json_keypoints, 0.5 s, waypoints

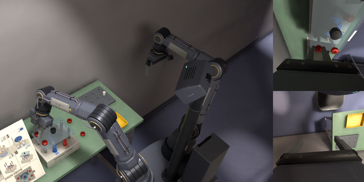R 396 -243 256, 0 0 -100, 0 100 0, 110. L 472 439 146, -4 30 -95, -99 -13 0, 24. Base. Camera -464 889 1479, 46 -54 -71, -67 -73 12
{"right": {"points": [396.4, -242.6, 376.4, 396.1, -307.8, 256.5, 396.3, -177.8, 256.3]}, "left": {"points": [477.0, 402.4, 260.5, 450.3, 435.8, 146.2, 494.4, 441.4, 146.2]}, "base": [0.0, 0.0, 0.000]}

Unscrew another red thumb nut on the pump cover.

{"right": {"points": [396.3, -242.6, 376.4, 396.0, -307.8, 256.5, 396.2, -177.8, 256.3]}, "left": {"points": [510.3, 427.2, 259.9, 472.3, 431.5, 145.7, 480.2, 450.3, 145.6]}, "base": [0.0, -0.1, -0.001]}
